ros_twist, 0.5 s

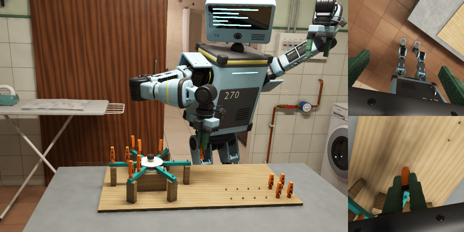R 389 -419 1016, 0 0 -100, 96 26 0, 11. L 404 154 1373, 0 0 -100, 0 -100 0, 110. Base. Camera 1293 -1052 1445, -84 47 -27, 47 88 4

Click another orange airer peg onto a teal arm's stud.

right_twist: {linear: {x: -0.190, y: -0.126, z: 0.030}, angular: {x: 0.00, y: 0.00, z: 0.56}}
right_gripper: {position: 0.000}
left_twist: {linear: {x: 0.000, y: 0.000, z: 0.000}, angular: {x: 0.00, y: 0.00, z: 0.00}}
left_gripper: {position: 0.110}
cmd_vel: {linear: {x: 0.000, y: 0.000}, angular: {z: 0.000}}
